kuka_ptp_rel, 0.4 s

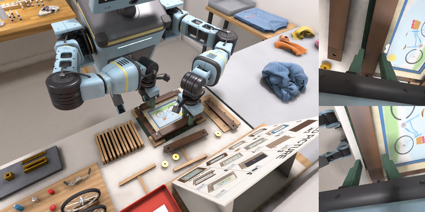R joints 129 20 -101 124 91 -79 14, 356 -38 41, 0 0 -100, 100 -1 0, 46. L joints 120 19 -91 89 88 -89 -20, 531 56 43, 0 0 -100, -100 1 0, 33. Torso joints 341. Base. Camera 904 -303 706, -57 33 -75, 52 86 -1

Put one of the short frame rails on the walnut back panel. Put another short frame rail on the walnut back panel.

R: PTP_REL {A1 0.48, A2 0.08, A3 0.60, A4 0.04, A5 0.79, A6 -0.41, A7 -0.12}
L: PTP_REL {A1 0.41, A2 0.21, A3 0.37, A4 0.26, A5 0.39, A6 -0.52, A7 1.23}
L: GRIP(45.9)
